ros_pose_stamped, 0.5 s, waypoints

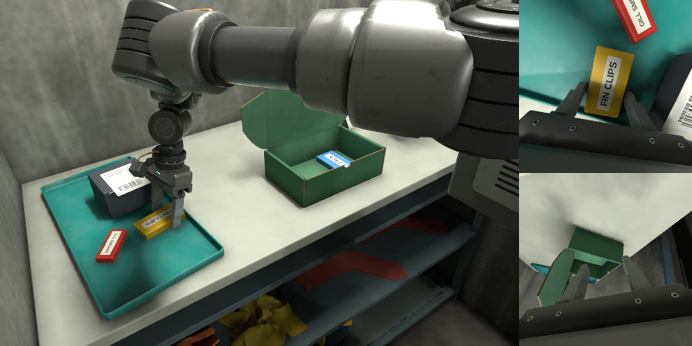R 543 -205 156, -10 61 -79, -82 -50 -28, 55. L 584 440 20, -7 25 -97, 96 27 0, 65. Base. Camera -79 560 523, 74 -40 -54, -50 -86 -4
right_pose: {position: {x: 0.5426, y: -0.2047, z: 0.1563}, orientation: {x: -0.844, y: 0.426, z: 0.193, w: 0.263}}
right_gripper: {position: 0.0551}
left_pose: {position: {x: 0.5839, y: 0.4398, z: 0.0198}, orientation: {x: -0.601, y: -0.789, z: -0.080, w: 0.103}}
left_gripper: {position: 0.0648}
base: {forward: 0.0000, left: 0.0000, turn_left: 0.000}

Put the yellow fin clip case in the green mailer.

right_pose: {position: {x: 0.5426, y: -0.2049, z: 0.1563}, orientation: {x: -0.844, y: 0.426, z: 0.193, w: 0.263}}
left_pose: {position: {x: 0.5840, y: 0.4399, z: 0.0198}, orientation: {x: -0.601, y: -0.789, z: -0.079, w: 0.104}}
left_gripper: {position: 0.0573}
